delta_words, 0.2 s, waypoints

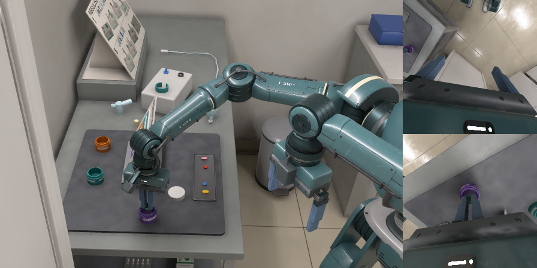R -105 939 907, 0 100 0, -98 0 22, 9. L 204 654 644, 0 100 0, 49 0 -87, 110. Base. Camera 1880, 3 61 79, 100 -4 0

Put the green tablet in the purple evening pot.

R left 1 down 15 near 1 tipaway 0 close 3 L right 0 B500500500
